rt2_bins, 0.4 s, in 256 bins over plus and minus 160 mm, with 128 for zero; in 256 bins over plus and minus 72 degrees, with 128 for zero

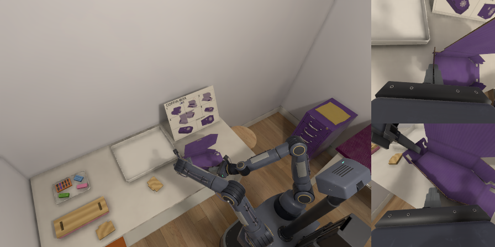R 513 138 63, 69 43 -59, 44 -89 -14, 0. L 645 257 86, 39 -41 -82, -32 -90 30, 1. Base. Camera 93 715 1319, 50 -41 -76, -61 -79 3

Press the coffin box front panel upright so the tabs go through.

0 130 127 128 128 128 128 255 125 120 129 162 116 126 254 128 128 128
